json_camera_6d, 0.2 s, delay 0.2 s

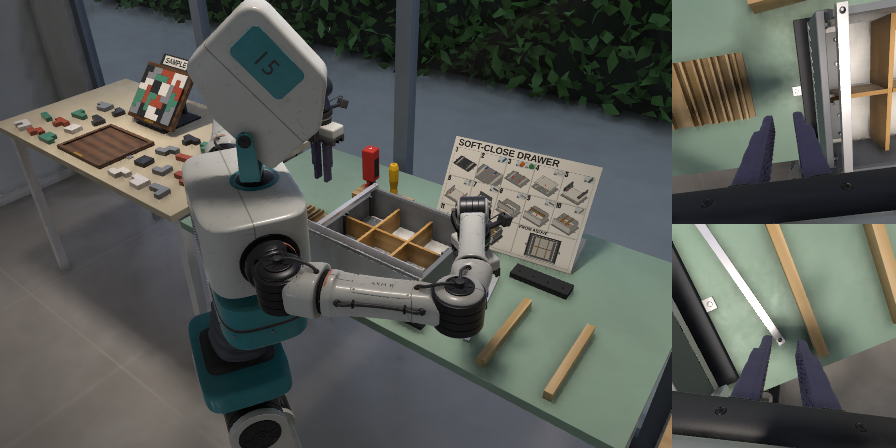R 327 177 1356, 17 79 59, 33 52 -79, 31. L -37 -139 1672, 3 83 56, 77 33 -55, 24. Base. Camera 1027, -4 -83 -56
{"right": {"position": [0.327, 0.177, 1.356], "rotation": [0.926, -0.335, 0.172, 0.334, 0.519, -0.787], "gripper": 0.031}, "left": {"position": [-0.037, -0.139, 1.672], "rotation": [0.639, -0.446, 0.626, 0.768, 0.334, -0.546], "gripper": 0.024}, "base": [0.000, 0.000, 0.000]}

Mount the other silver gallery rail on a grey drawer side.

{"right": {"position": [0.367, 0.157, 1.444], "rotation": [0.702, -0.574, 0.421, 0.687, 0.392, -0.612], "gripper": 0.031}, "left": {"position": [-0.037, -0.139, 1.672], "rotation": [0.639, -0.446, 0.627, 0.768, 0.334, -0.546], "gripper": 0.024}, "base": [0.000, 0.000, 0.000]}
